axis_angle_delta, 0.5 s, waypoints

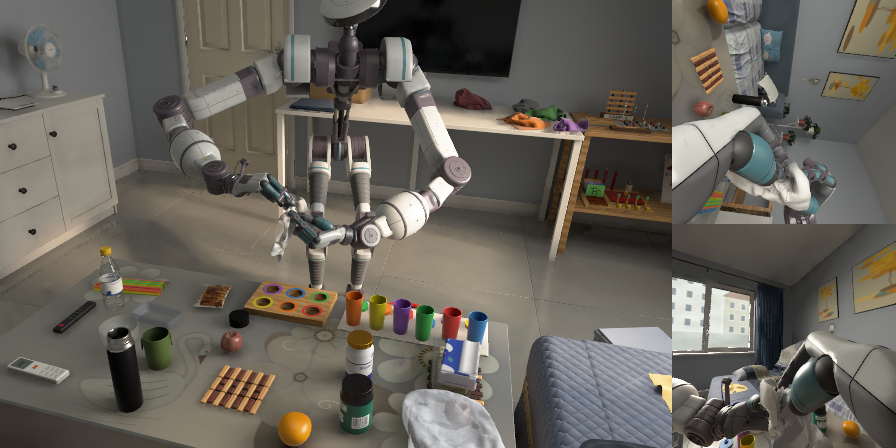R 710 -208 386, 15 80 -58, 73 30 62, 0, tips 22 49 152, 25 67 154, 9 55 79. L 728 -190 356, -20 -81 56, -83 44 34, 0, tips 14 -53 153, 26 -63 155, 9 -56 79. Camera 2145 -167 967, -91 7 -41, 6 100 3

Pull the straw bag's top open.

right position: -0.2 -0.6 0.2; rotation: 0.83 -0.56 0.00 0.1; thumb: 0.4 2.9 -1.2; index: 0.5 -2.8 -1.4; middle: 0.0 0.0 0.0
left position: -0.1 -0.1 0.1; thumb: 1.1 -3.3 -1.5; index: 0.6 3.3 -1.7; middle: 0.0 0.0 0.0
